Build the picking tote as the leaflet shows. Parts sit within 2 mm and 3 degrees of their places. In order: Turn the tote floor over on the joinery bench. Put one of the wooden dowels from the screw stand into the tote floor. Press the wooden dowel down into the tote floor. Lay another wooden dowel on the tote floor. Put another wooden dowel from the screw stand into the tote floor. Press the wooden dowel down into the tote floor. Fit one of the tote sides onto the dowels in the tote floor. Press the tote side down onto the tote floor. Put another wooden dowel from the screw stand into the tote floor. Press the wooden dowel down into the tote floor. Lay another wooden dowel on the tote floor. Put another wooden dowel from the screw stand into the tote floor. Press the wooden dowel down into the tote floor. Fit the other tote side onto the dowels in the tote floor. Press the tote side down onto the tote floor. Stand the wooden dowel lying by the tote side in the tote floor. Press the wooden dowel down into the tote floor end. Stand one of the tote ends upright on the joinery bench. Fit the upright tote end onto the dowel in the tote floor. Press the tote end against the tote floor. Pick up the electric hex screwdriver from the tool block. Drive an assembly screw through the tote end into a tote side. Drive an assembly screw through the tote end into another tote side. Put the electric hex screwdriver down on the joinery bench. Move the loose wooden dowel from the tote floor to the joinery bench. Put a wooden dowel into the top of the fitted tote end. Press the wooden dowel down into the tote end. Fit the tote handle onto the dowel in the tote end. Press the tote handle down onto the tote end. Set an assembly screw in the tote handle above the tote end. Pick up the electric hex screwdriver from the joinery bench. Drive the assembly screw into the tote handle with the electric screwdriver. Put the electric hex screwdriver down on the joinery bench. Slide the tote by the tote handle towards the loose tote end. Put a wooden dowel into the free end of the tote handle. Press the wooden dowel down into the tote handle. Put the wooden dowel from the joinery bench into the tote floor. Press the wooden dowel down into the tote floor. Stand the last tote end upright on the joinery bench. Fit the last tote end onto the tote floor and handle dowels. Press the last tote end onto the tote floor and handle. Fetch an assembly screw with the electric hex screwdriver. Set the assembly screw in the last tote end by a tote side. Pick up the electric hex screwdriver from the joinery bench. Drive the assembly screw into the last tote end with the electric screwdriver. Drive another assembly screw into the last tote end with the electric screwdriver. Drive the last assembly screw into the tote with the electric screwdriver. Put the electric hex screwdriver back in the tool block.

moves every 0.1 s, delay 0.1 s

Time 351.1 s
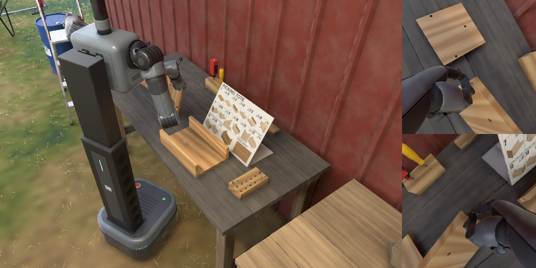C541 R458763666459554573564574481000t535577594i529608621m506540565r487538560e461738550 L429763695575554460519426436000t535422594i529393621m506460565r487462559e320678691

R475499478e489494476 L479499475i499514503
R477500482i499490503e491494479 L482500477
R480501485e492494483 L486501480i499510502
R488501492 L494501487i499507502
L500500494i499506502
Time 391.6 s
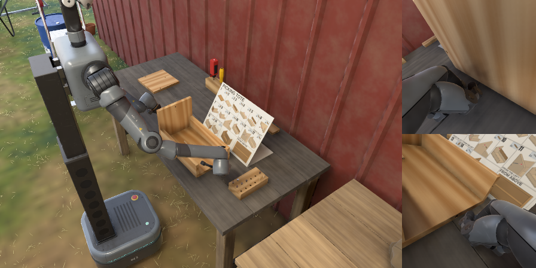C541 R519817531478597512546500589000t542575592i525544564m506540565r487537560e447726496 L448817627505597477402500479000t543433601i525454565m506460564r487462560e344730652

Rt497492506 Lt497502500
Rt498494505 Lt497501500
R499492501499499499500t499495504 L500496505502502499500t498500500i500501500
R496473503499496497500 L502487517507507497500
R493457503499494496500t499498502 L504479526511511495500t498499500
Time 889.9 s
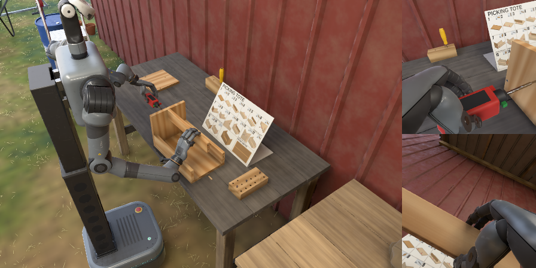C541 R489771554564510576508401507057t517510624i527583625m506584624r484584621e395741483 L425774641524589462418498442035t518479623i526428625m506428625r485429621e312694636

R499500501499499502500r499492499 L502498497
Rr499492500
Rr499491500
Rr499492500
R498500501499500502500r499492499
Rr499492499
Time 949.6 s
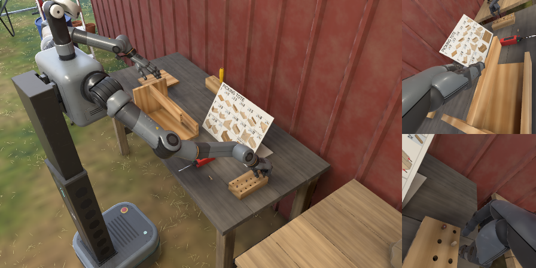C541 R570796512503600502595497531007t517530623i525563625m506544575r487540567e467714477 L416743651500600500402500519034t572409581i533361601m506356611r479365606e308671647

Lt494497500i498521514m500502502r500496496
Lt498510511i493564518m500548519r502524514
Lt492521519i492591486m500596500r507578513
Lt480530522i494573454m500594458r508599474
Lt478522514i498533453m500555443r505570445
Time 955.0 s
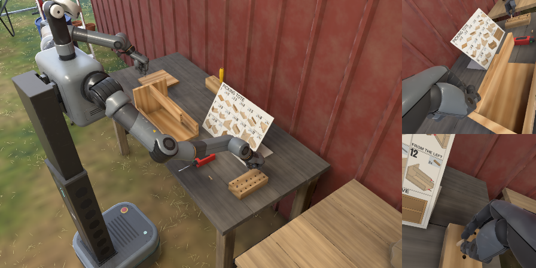C541 R557792523487598516596509526000t516537623i524555624m506545565r487542557e464713471 L414743662501599489400501503000t538436602i525457566m506460565r487463559e307671647

R463490528512504515500 L492507532492487500500
R463490527512504516500t503506498 L494514525493489500500
R463490527512505516500 L495523518495492500500
R463490528512505515500 L497534511497496500500
R462491528513504515500 L498541506499498500500
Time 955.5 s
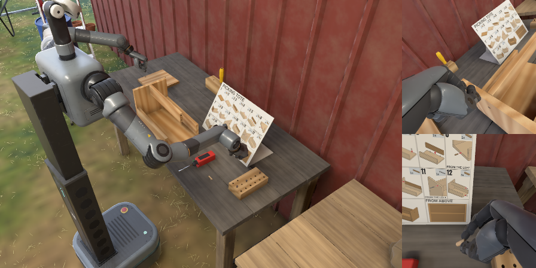C541 R536785539464585539593530522000t517537623i524555624m506545565r487542557e459715465 L410751675504597477401500483000t538436602i525457566m506460565r487463559e308675647

R463491528513504515500 L499546502
R463491527512504515500 L500545500e511521500
R463491528512504515500e489506497 L500528499
R463491528512504515500
R462492527512504515500i500495499
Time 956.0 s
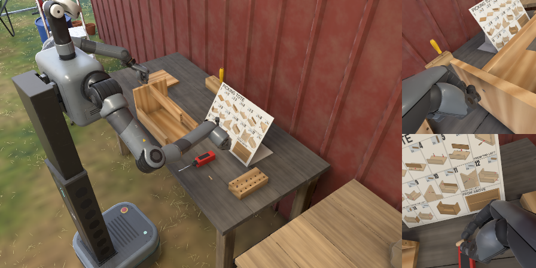C541 R515779555447561559584549524000t517536623i524555624m506545565r487542557e452719462 L410770676505597476402500482000t538436602i525457566m506460565r487463559e313686647

R461491527512504515500t502505499i500496499m500500501r500500501 L500499499
R462491528512504515500t501504499m500499502r500500502
R462491529512504514500m500499503
R462492528512504514500r500499502
R462492528512504515500
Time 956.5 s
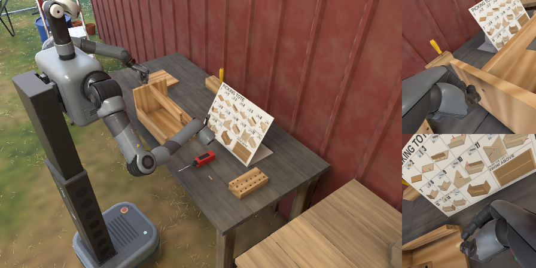C541 R493773570440530574570565530000t517537623i524555625m506544567r487542559e443725463 L410770676505597476402500482000t538436602i525457566m506460565r487463559e313686647

R461492528512504515500
R464492527511503513500
R478495516507502508500
R493499505
hold
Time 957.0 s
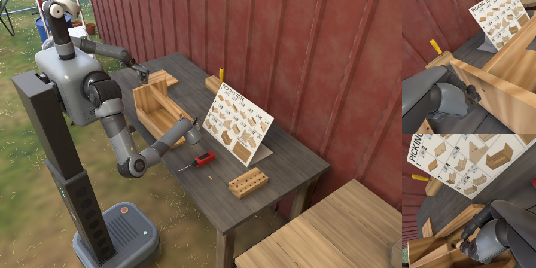C541 R477769583441504580557573539000t517537623i524555625m506544568r487541560e433731466 L410770676505597476402500482000t538436602i525457566m506460565r487463559e313686647

hold
hold
R500499500
R499499503499502499500 L501501499
R497499506497505498500 L504502496
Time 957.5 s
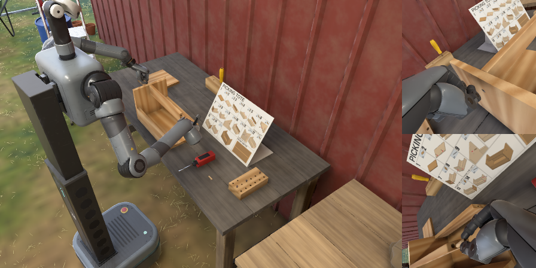C541 R477769583441504581557573538000t517537623i524555625m506544568r487541560e433732466 L410770676505597476402500482000t538436602i525457566m506460565r487463559e313686647

R496499507497505497500 L507502494
R496499506498503498500 L507502493
R497500503 L505502495
hold
hold
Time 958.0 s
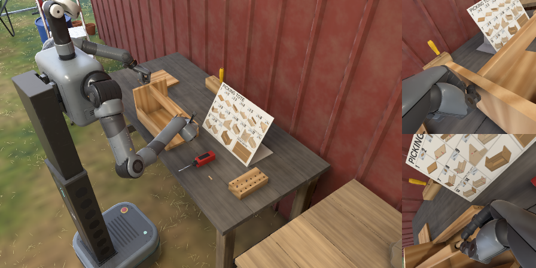C541 R476769585446509584561572532000t517537623i524555625m506544568r487541560e431732466 L413772674505597476402500482000t538436602i525457566m506460565r487463559e314687647

Lt499499499
hold
hold
R500500501
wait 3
R499500501
R498500502
R498500503
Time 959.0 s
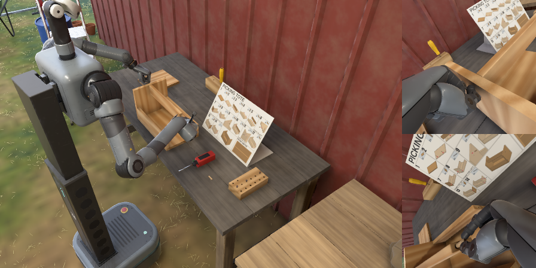C541 R475769586446509584561572532000t517537623i524555625m506544568r487541560e430733467 L413772673505597476402500482000t538436602i525457566m506460565r487463559e314687647

R498500503
hold
R499499502
Li500501499
Rt502505499i500494498 Lt499498499
Rt502507498i499492497m500500499
R498499503t502511497i499489496m500500498r500501498
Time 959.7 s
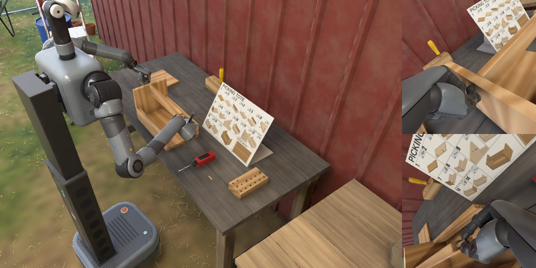C541 R475769587446509584561572532000t517537623i524555625m506544568r487541560e430733467 L413771673505597476402500482000t537437602i525458565m506460565r487463559e314687647

R497499505i499488495m500500497
R496499506r500501498 Lt499497499
R496499506t504511497m500501498r500501498
R496500505 Li500500499
hold
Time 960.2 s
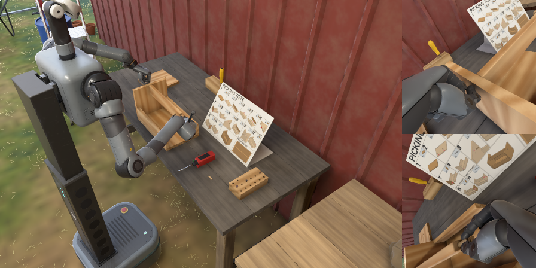C541 R474769588446509584561572532000t515537623i524554624m506545564r486543557e430733468 L413771673505597476402500482000t537436603i525458566m506460565r487463559e314687647

Lt499497498
hold
Li500500499
hold
Rt505510497i499490496m500500499 Lt499497497
R499500502t505509497i499492497 Li500500499
R500500501t504507498i500494498
Rt501502499i500498499m500500501
Rt499500500i500501500m500500501
Rt500499500i500501500 Li500500499
Rt500499500i500502500 L500500500
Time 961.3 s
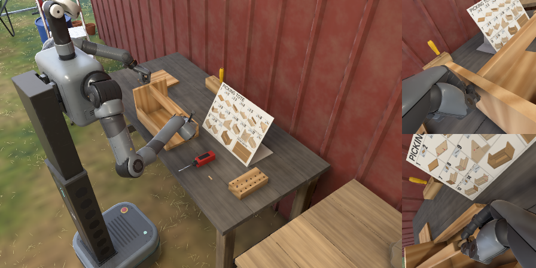C541 R474769588446508584561572532000t515536623i524555625m506545564r486543557e430733468 L413771673505597476402500482000t537436601i525457565m506460565r487463559e314687647

R500500499t500498500i500502500 L501500500t500500499
Rt501495500i501506500m500500502r500499501 Lt500501500
Rt502495500i501506500m500499505r500499505 Lt500501501
Rm500500506r500499505
Rm500500506r500499505
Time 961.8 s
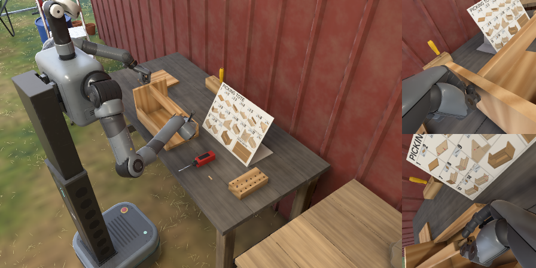C541 R474769588446508584561572532005t516531623i525560625m506544566r487542559e430733468 L413772673505597476402500482000t537437601i525456565m506460565r487463559e314687647

R501500499i500501500m500500505r500499505 Lt500499500
R504500494m500499504r500499504
R508500488 Lt500498500
R511500484r500500501 Lt499498500
R512500482m500500501r500500501
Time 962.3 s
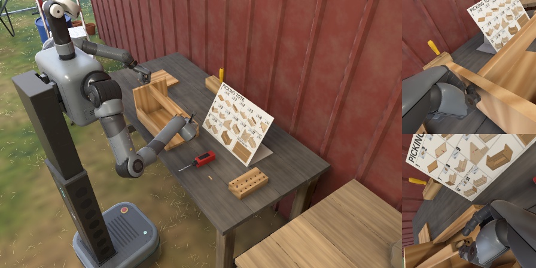C541 R476769586446509584561572532007t517530623i525563625m506544574r487540566e431732467 L413772674505597476402500482000t537437602i525456564m506460565r487463559e314687647

R508500488 L500500499t499498499
hold
hold
hold
Lt500497498
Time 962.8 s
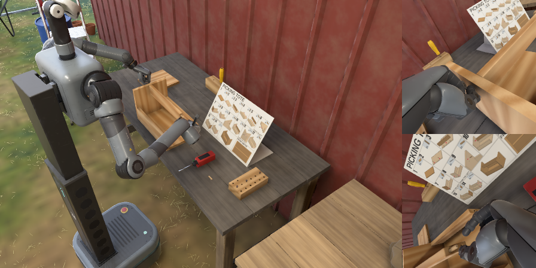C541 R479769581446509584561572532007t517530623i525563625m506544575r487540567e431731464 L413771673505597476402500482000t537436602i525456565m506460565r487463559e314687647

Ri500501500
Rt514505500i501514502m500500506r500500501 L500500500
Rt538522493i504540498m500511531r500501518
Rt549540478i506559487m500554549r499523545
Rt536553463i506558475m500597527r494573546
Rt503554458i504535479m500595493r491599511
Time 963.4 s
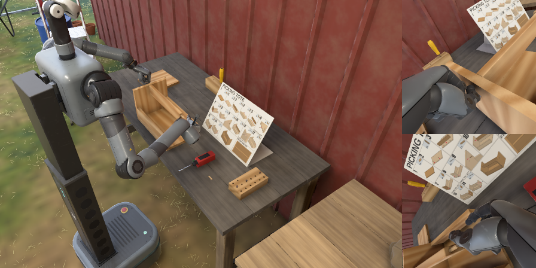C541 R479769581446509584561572532015t555548617i529602623m506557610r487542589e432731464 L413772673505597476402500482000t537436602i525456565m506460565r487463559e314687647

Ri502516487r493577485 Lt499497498
Rt487517487i501509491m500519484
Rm500505494r499511490 Lt499497497
R500500502500501500500t498502498
R496501514497506496500i500502498m500501499
